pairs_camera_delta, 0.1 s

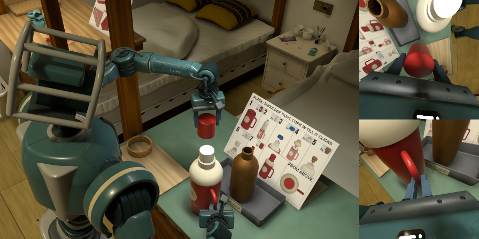R 124 313 1279, 4 -14 99, 100 2 -4, 12. L 99 11 1310, 1 78 63, -99 10 -10, 67. Base. Camera 1156, 0 -78 -63

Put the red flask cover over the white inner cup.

R: position x=+0 y=+0 z=+0 rotation rx=+0.3 ry=+0.2 rz=-0.2 grip=-12 | L: position x=-2 y=-7 z=-56 rotation rx=-0.1 ry=-0.1 rz=+0.2 grip=-10 | base forward=+0 left=+0 turn_left=+0.0
